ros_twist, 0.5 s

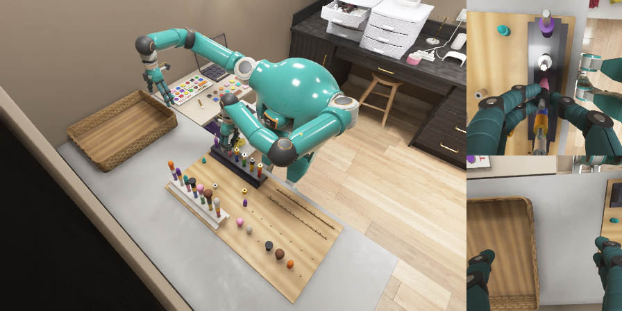R 416 -460 266, 0 0 -100, 0 100 0, 126, tips 0 -75 146, 12 74 147, -12 74 147. L 337 -108 122, 4 0 -100, -100 0 -4, 9, tips 0 14 145, 12 -12 146, -12 -13 147. Base. Camera 881 430 955, -47 -45 -76, -67 74 -2

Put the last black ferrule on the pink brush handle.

right_twist: {linear: {x: 0.000, y: 0.000, z: 0.000}, angular: {x: 0.00, y: 0.00, z: 0.00}}
right_gripper: {position: 0.126}
right_thumb: {thumb_x: 0.000, thumb_y: 0.000, thumb_z: 0.000}
right_index: {index_x: 0.000, index_y: 0.000, index_z: 0.000}
right_middle: {middle_x: 0.000, middle_y: 0.000, middle_z: 0.000}
left_twist: {linear: {x: 0.000, y: 0.000, z: -0.001}, angular: {x: 0.00, y: 0.00, z: 0.00}}
left_gripper: {position: 0.021}
left_thumb: {thumb_x: 0.000, thumb_y: 0.020, thumb_z: 0.003}
left_index: {index_x: 0.000, index_y: -0.019, index_z: 0.002}
left_middle: {middle_x: 0.000, middle_y: -0.019, middle_z: 0.003}
cmd_vel: {linear: {x: 0.000, y: 0.000}, angular: {z: 0.000}}
